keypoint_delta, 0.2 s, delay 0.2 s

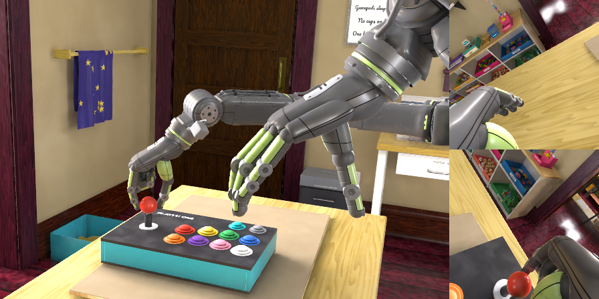R -137 347 986, 0 100 -1, -98 -1 -18, 16, tips 16 26 124, 15 68 126, 6 45 62, -10 42 56, -22 42 51. L 85 168 501, 0 100 0, 100 0 -8, 96, tips 15 12 123, 21 -106 124, 4 -106 125, -13 -107 122, -28 -104 102. Base. Camera 461, 1 23 97, 100 -5 0

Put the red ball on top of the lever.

R500501500486500490517501513t501515496i502485496m500500500r500500500l501500500 B500500500
